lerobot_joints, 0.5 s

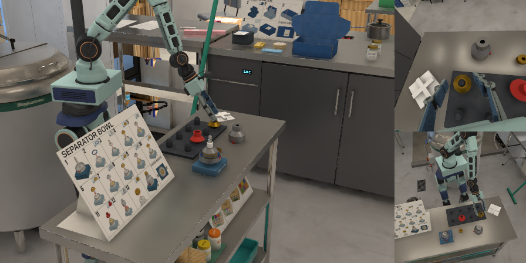R joints -24 37 -19 125 -32 -16 -142, 562 68 80, 53 6 -84, 13 -99 1, 73. Torso joints 438. Base. Camera 965 -1818 864, -22 88 -41, 97 24 0
{"j1.pos": -24.0, "j2.pos": 37.3, "j3.pos": -18.7, "j4.pos": 124.9, "j5.pos": -32.0, "j6.pos": -15.7, "j7.pos": -141.9, "grip.pos": 53, "t1.pos": 438.1, "forward.pos": 0.0, "left.pos": 0.0, "turn_left.pos": 0.0}

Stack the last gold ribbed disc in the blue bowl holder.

{"j1.pos": -26.2, "j2.pos": 42.7, "j3.pos": -21.2, "j4.pos": 124.7, "j5.pos": -28.8, "j6.pos": -21.2, "j7.pos": -142.8, "grip.pos": 50, "t1.pos": 438.1, "forward.pos": 0.1, "left.pos": 0.0, "turn_left.pos": 0.0}
